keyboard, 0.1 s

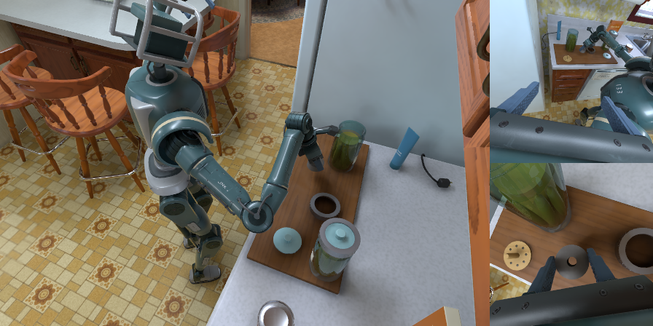R 243 768 690, 42 90 8, 19 0 -98, 55. L -171 457 1181, 61 55 -56, -67 0 -74, 110. Base. Camera 862, 0 75 66, 100 1 0

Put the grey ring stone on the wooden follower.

R> d5 w18 e3 x4
